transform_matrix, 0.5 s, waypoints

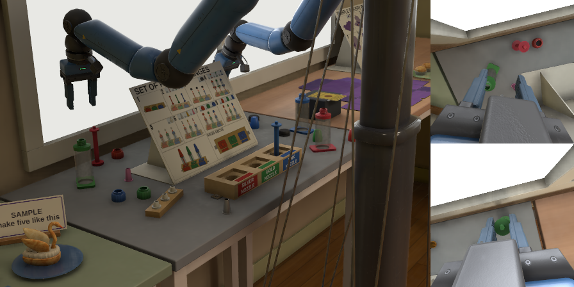R 706 -424 980, 50 -2 -87, -5 -100 0, 27. L 664 237 1074, 17 -7 -98, -39 -92 0, 52. Base. Camera -728 1406 1554, 59 -74 -33, -79 -61 -3
right matrix: 0.867 -0.053 0.495 0.706 -0.048 -0.999 -0.024 -0.424 0.496 -0.003 -0.868 0.980; gripper: 0.027
left matrix: 0.907 -0.388 0.167 0.664 -0.381 -0.922 -0.074 0.237 0.183 0.003 -0.983 1.074; gripper: 0.052
base: 0.000 0.000 0.000

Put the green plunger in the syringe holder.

right matrix: 0.885 0.138 0.445 0.616 0.130 -0.990 0.048 -0.393 0.447 0.015 -0.894 1.034; gripper: 0.000
left matrix: 0.871 -0.388 0.302 0.701 -0.367 -0.922 -0.127 0.170 0.328 0.000 -0.945 1.015
